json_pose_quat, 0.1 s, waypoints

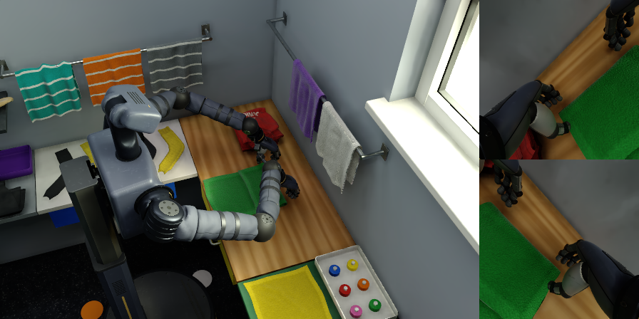R 613 -23 850, -16 -1 -99, 98 7 -16, 48, tips 15 16 124, 21 78 126, 4 78 126, -13 79 122, -28 80 109. L 646 174 850, -14 4 -99, -95 29 15, 48, tips 15 -15 124, 21 -78 125, 4 -78 125, -12 -78 122, -28 -80 109. Base. Camera -98 -1083 2397, 30 62 -73, 90 -44 -1
{"right": {"position": [0.613, -0.023, 0.850], "rotation": [0.055, -0.680, -0.729, 0.057], "gripper": 0.048, "thumb": [0.015, 0.016, 0.124], "index": [0.021, 0.078, 0.126], "middle": [0.004, 0.078, 0.126], "ring": [-0.013, 0.079, 0.122], "little": [-0.028, 0.080, 0.109]}, "left": {"position": [0.646, 0.174, 0.850], "rotation": [0.046, 0.594, -0.801, -0.059], "gripper": 0.048, "thumb": [0.015, -0.015, 0.124], "index": [0.021, -0.078, 0.125], "middle": [0.004, -0.078, 0.125], "ring": [-0.012, -0.078, 0.122], "little": [-0.028, -0.080, 0.109]}, "base": [0.000, 0.000, 0.000]}

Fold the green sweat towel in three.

{"right": {"position": [0.614, -0.023, 0.830], "rotation": [0.050, -0.681, -0.729, 0.053], "gripper": 0.047, "little": [-0.028, 0.081, 0.109]}, "left": {"position": [0.643, 0.174, 0.830], "rotation": [0.041, 0.594, -0.801, -0.054], "middle": [0.004, -0.079, 0.125], "little": [-0.027, -0.080, 0.109]}}
